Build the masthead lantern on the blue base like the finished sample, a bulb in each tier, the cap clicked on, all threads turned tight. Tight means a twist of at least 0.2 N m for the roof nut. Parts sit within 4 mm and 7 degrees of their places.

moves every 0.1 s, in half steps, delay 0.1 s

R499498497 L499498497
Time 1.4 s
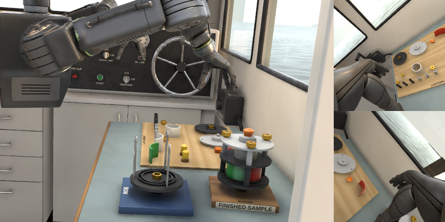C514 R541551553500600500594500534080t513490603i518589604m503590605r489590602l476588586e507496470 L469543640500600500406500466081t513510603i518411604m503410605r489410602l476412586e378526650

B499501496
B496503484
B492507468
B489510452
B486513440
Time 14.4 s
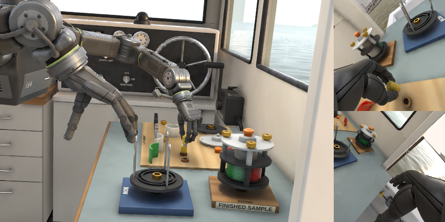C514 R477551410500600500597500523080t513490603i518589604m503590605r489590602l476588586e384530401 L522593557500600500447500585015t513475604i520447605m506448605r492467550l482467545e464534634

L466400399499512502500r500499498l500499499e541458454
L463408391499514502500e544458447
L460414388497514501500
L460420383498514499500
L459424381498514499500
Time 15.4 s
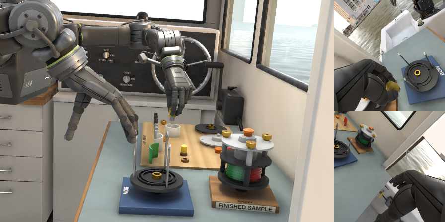C514 R477551410500600500597500523080t513490603i518589604m503590605r489590602l476588586e384530401 L509563514500600500462500593015t513475604i520447605m506448605r491465547l482465543e479520610

L459502385498510499500
L467526413498508499500
L478540443498506499500
L486536470
hold
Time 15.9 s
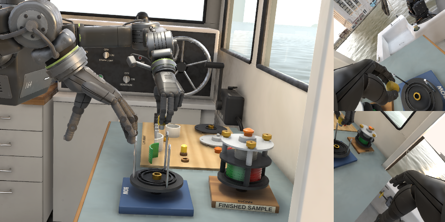C514 R477551410500600501597500523080t513490603i518589604m503590605r489590602l476588586e384530401 L502565495500600500467500595015t513475604i520447605m506448605r491465547l482465543e484519592

hold
hold
hold
hold
L497514503
L497530503502500501500
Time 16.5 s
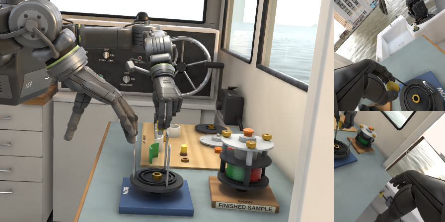C514 R477551410500600501597500523080t513490603i518589604m503590605r489590602l476588586e384530401 L502567494500600500468500595015t513475604i520447605m506448605r491465547l482465543e484520591

L494554504
L497572503
L497590503e500544494
L497596503
L497594503
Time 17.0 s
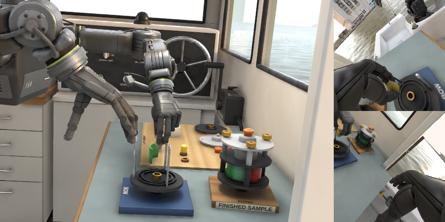C514 R477551410500600501597500523080t513490603i518589604m503590605r489590602l476588586e384530401 L502581494500600501468499595015t513475604i520447605m506448605r491465547l482465543e484527590

L497582503
L497562503
L497546503
L497532503
L499526502
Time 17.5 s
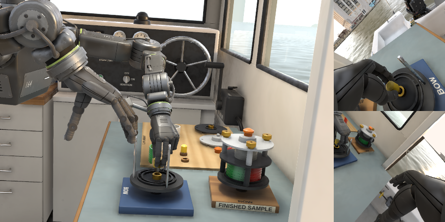C514 R477551410500600501597500523080t513490603i518589604m503590605r489590602l476588586e384530401 L502593494500600501468499595015t513475604i520447605m506448605r491465547l482465543e484534589

L499522502
L499520502
hold
hold
L497502503
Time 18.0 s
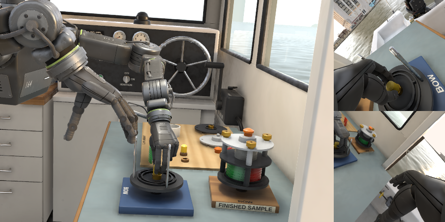C514 R477551410500600501597500523080t513490603i518589604m503590605r489590602l476588586e384530401 L502597494500600501468499595015t513475604i520447605m506448605r491465547l482465543e484536589

hold
hold
hold
Lt502493498i500504499m499503499r500499500
Lt501498500i500501500m500501500
Lt500501500i500499500m500499500r500501500
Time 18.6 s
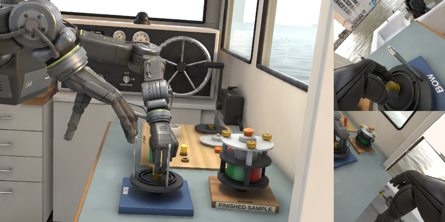C514 R477551410500600501597500523080t513490603i518589604m503590605r489590602l476588586e384530401 L502597494500600500468499595015t513475604i520447605m505448605r491465547l482465543e484536589

Lt500501500i500499500r500501500
Lt500502500i500498500m500498500
Lt500502500i500497500m500497500
Lt500503500i500497500m500496500
Lt500502500i500497500r500500501l500500501
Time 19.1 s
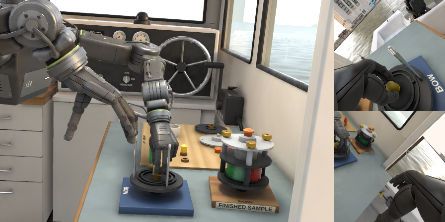C514 R477551410500600501597500523080t513490603i518589604m503590605r489590602l476588586e384530401 L502597494500600501468499595020t513477604i520445605m505445605r491465547l482465543e484536589

Lm500498500r500500503l501502502
Lt500501500r500501503l500502504
L499494502m500499500r500501506l500501503
L499472502l500500502
L499442502l501500501e504462506
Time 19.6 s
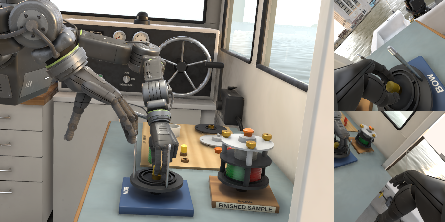C514 R477551410500600501597500523080t513490603i518589604m503590605r489590602l476588586e384530401 L502597494500600501468499595025t513480604i520442605m505442605r492466551l482467546e484536589

L500408506498496499500r500500502l501500501
L502384516500492500500t500498500i500501500m500502500r500500502l501500503
L506376544500486500500t500495500i500502500r500500501
L515380573500480500500t500498500i500501500l500500502
L522400607500474500500t500497500i500502500m500501500e479444597
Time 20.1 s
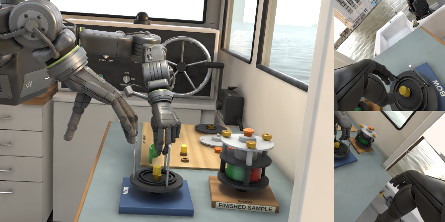C514 R477551410500600501597500523080t513490603i518589604m503590605r489590602l476588586e384530401 L502582496500600500465500594023t513478604i520443605m505443605r492467555l482467549e484528592

L526420630500472500500t500501500i499500500e469456611
L526444645499470502500i499500500e458466621
L527462654499468502500t500502500i500499500
L525478658500468500500
L522488661502466501500m500499500
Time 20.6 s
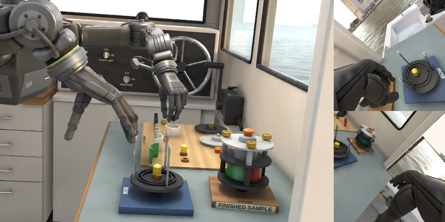C514 R477551410500600501597500523080t513490603i518589604m503590605r489590602l476588586e384530401 L507567518500600499449500586021t513477604i519443605m505444605r492467555l482467550e478519612

L518498664502466501500
L514504664502464501500e414504612
L511510665502464501500
L507516665502462501500
L505518665500462500500
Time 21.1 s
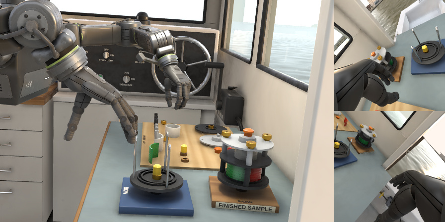C514 R477551410500600501597500523080t513490603i518589604m503590605r489590602l476588586e384530401 L511566551500600500429500571023t513478604i520443605m505443605r492467555l482467550e460520638

L501522663500462500500
L497524662500462500500
L493528662502462501500
L489530660502462501500
L487532660502462501500
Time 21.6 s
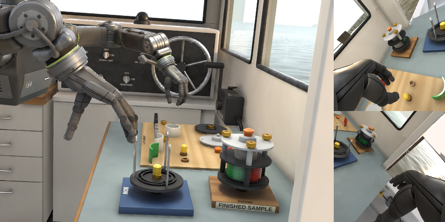C514 R477551410500600501597500523080t513490603i518589604m503590605r489590602l476588586e384530401 L511570581500600499414501551023t513478604i520443605m505443605r492467555l482467550e440524652

L483534660502462501500
L479534658502462501500
L476538657502464501500
L474538656500464500500
L470542654500464500500
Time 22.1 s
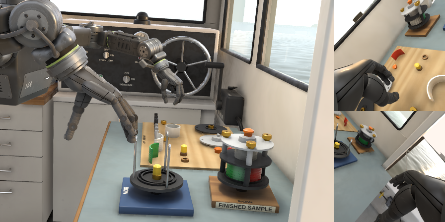C514 R477551410500600501597500523080t513490603i518589604m503590605r489590602l476588586e384530401 L509576608500600499405500531023t513478604i520443605m505443605r492467555l482467550e424526657

Re499500502 L466542653500466500500e421506508
L465544652502468501500
L461546651502468501500
L460550648502470501500
L458554641503472499500
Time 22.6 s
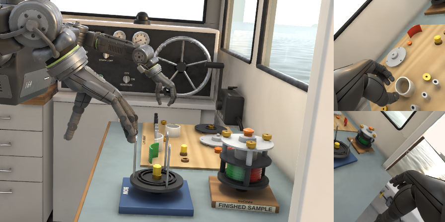C514 R477551410500600500597500523080t513490603i518589604m503590605r489590602l476588586e384530401 L503585640500600499400500508023t513478604i520443605m505443605r492467555l482467550e407526659

L462552621503476499500
L467546595503482499500
L477532560
L487518531500494500500
hold
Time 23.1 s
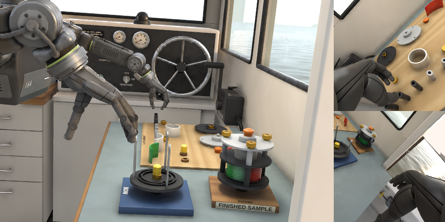C514 R477551410500600500597500523080t513490603i518589604m503590605r489590602l476588586e384530401 L497594659500600500400500495023t513478604i520443605m505443605r492467555l482467550e403526659

hold
hold
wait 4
L499500497
hold
hold
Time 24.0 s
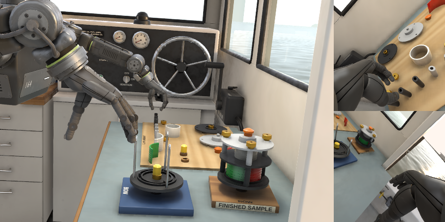C514 R477551410500600500597500523080t513490603i518589604m503590605r489590602l476588586e384530401 L497595660500600499400500494023t513478604i520443605m505443605r492467555l482467550e403526659

hold
L496514498
L497528497503500499500
L497540497
L497540497t500497500i500503500m500502500e512508498
L498538499t500495500i500505500m500504500
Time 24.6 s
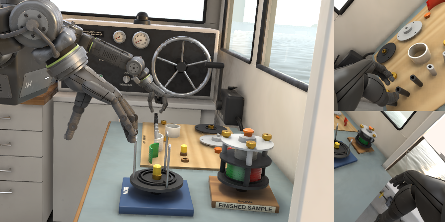C514 R477551410500600500597500523080t513490603i518589604m503590605r489590602l476588586e384530401 L497598659500600500400500494023t513478604i520443605m505443605r492467555l482467550e404526659

L497532501i500505500m500504500
Lt500496500i500505500m500505500
Lt500496500i500505500m500505500
L498504499t500496500i500505500m500505500
Lt500499500m500505500
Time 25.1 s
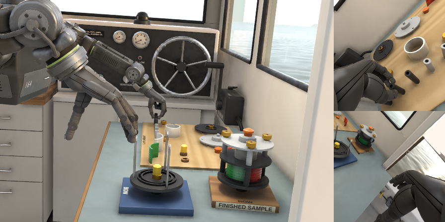C514 R477551410500600500597500523080t513490603i518589604m503590605r489590602l476588586e384530401 L496604660500600501400500494010t513473605i520450606m505450605r492467555l482467550e406527659

Lt500501500i500500499m500505500
Lt501495498i499503498m500501499
Lt501491498i499504499r500500498l500500498
Lt501492498i499503500
L498494499r500500497
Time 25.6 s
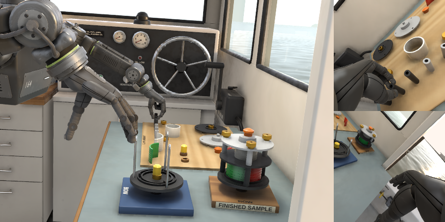C514 R477551410500600500597500523080t513490603i518589604m503590605r489590602l476588586e384530401 L497604659500600501400500494008t513472604i520451606m506451605r492467554l482467549e406527659

L498476499i499504499l501500498
L499456497m500502499r500500498
L503442482500502500500
L510438461500508500500
L521440429500514500500
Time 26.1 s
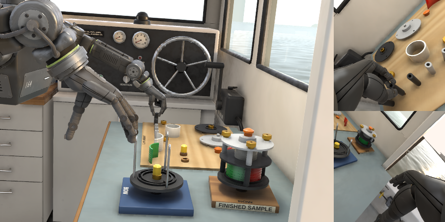C514 R477551410500600500597500523080t513490603i518589604m503590605r489590602l476588586e384530401 L497600659500600501400500494008t513471604i520450606m506451605r492467552l483467547e405527659

L532444398500520500500
L538448377500524500500
L539452365498526499500i499505498r500499499l500499499
L538454358498528499500
L535456354498528499500t501493498i499506498m499503499r500499498
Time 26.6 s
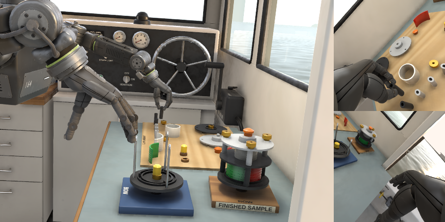C514 R477551410500600500597500523080t513490603i518589604m503590605r489590602l476588586e384530401 L502589641500600501400500506008t513471604i520450606m506451605r492467551l482467546e409526659

L533458353500530500500l500499499
L529462354500532500500r500499498
L529462354500534500500l500500499
L525464352498534499500m500501500l500500499
L523464351498534499500t501495498i499504498m501500500e598492474
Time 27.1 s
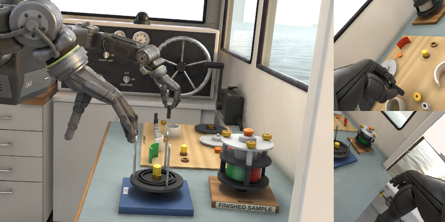C514 R477551410500600500597500523080t513490603i518589604m503590605r489590602l476588586e384530401 L509582614500600501403500526007t512471604i520451606m505452604r492465549l482465545e423526657

Re499494497 L521464351498534499500e601486466
L518464349498536499500t501495499r500500501l500500501
L515466350500536500500m500501500
L512466351500536500500
L509468350500536500500
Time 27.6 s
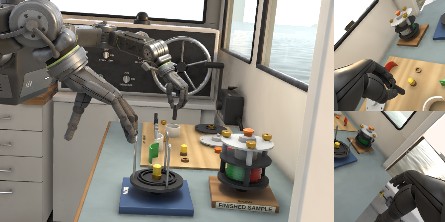C514 R477551410500600500597500523080t513490603i518589604m503590605r489590602l476588586e384530401 L514575586500600500412500547008t512472604i520451605m506452605r492465549l482465545e442524651

L507468349498536499500
L503470347498536499500t501494498i499505499e599480420
L501470348498536499500t501493498m500502499
L499470348498536499500r500499499l501500499
L496470349498534499500t501493498i499506498
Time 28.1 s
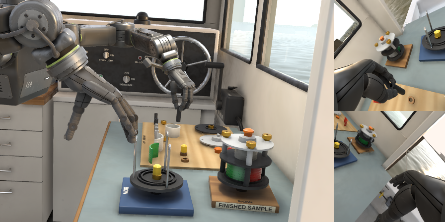C514 R477551410500600500597500523080t513490603i518589604m503590605r489590602l476588586e384530401 L516570557500600501425500566008t512471604i520450606m505452605r492465550l482465545e461521638

L494472348498534499500
L490474348498534499500e571482387
L487474349498534499500
L485476349498532499500
L483476350498530499500
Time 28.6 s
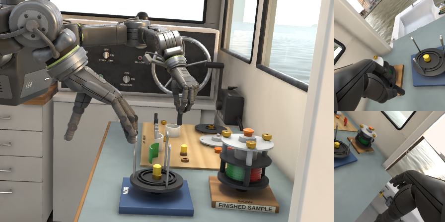C514 R477551410500600500597500523080t513490603i518589604m503590605r489590602l476588586e384530401 L515565528500600500441500581007t512471604i520451606m506452605r492464549l482465544e476518618

L478480350498530499500
L476482349498528499500e533494364
L476486351498526499500
L473490357498524499500
L475500379498522499500
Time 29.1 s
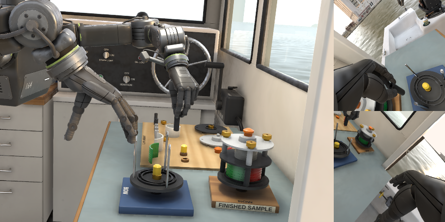C514 R477551410500600500597500523080t513490603i518589604m503590605r489590602l476588586e384530401 L511561496500600500460500591007t512471604i520451606m506452605r492464549l482465544e484516588

L479508405498516499500
L485510442498510499500
hold
L495502491t502494498i499505498
Lt502495499i499504499m500501500
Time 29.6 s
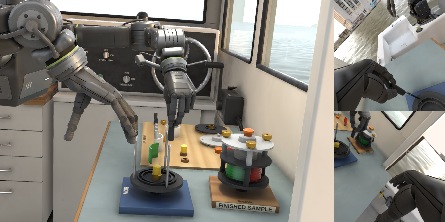C514 R477551410500600500597500523080t513490603i518589604m503590605r489590602l476588586e384530401 L508562481500600500468500595007t512471604i520451606m506452605r492464549l482465544e484518577

Lr500501501l500500501
hold
hold
hold
L498498506
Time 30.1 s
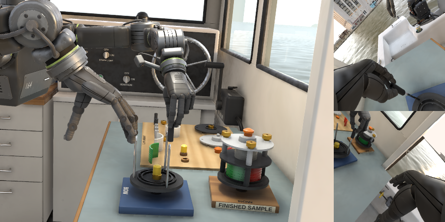C514 R477551410500600501597500523080t513490603i518589604m503590605r489590602l476588586e384530401 L508562481500600500468500595008t513471605i520450606m506452605r492465550l482465545e484518576

hold
L500498506
hold
L498498504
hold
hold
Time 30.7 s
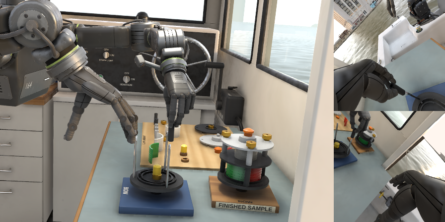C514 R477551410500600501597500523080t513490603i518589604m503590605r489590602l476588586e384530401 L509562481500600500468500595008t513471605i520450606m506452605r492465550l482465545e484518577

L497498503497500501500
L495500502495500502500
L495504502492500503500
L495508502
L497510501
L497514501498496499500
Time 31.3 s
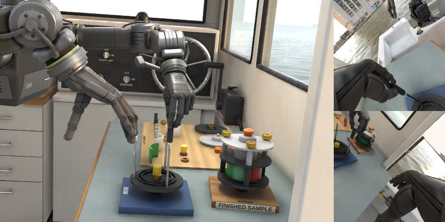C514 R477551410500600501597500523080t513490603i518589604m503590605r489590602l476588586e384530401 L508563481498600496468503595008t513471605i520450606m506452605r492465550l482465545e485520578

L497514501500494500500
L497516503500490500500
L497514503500486500500e500492496
L498514504500476500500
L498514504500468500500
